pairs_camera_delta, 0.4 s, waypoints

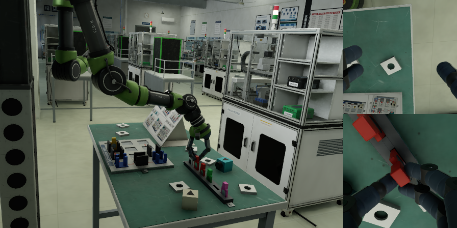R 113 183 1234, -7 97 24, -99 -10 11, 2, tips 0 -10 145, 12 13 147, -12 5 145. L -442 -184 1737, -7 97 24, -21 -25 95, 84, tips 0 52 146, 12 -50 147, -12 -50 147. Base. Camera 530, 7 -97 -24

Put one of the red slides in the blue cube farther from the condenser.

R: position x=-44 y=-73 z=+0 rotation rx=-1.6 ry=+16.8 rz=+5.1 grip=-2 thumb thumb_x=+0 thumb_y=+5 thumb_z=-2 index index_x=+0 index_y=-7 index_z=-2 middle middle_x=+0 middle_y=+0 middle_z=+0 | L: position x=+0 y=+0 z=+0 grip=+1 thumb thumb_x=+0 thumb_y=+0 thumb_z=+0 index index_x=+0 index_y=+0 index_z=+0 middle middle_x=+0 middle_y=+0 middle_z=+0 | base forward=+0 left=+0 turn_left=+0.0
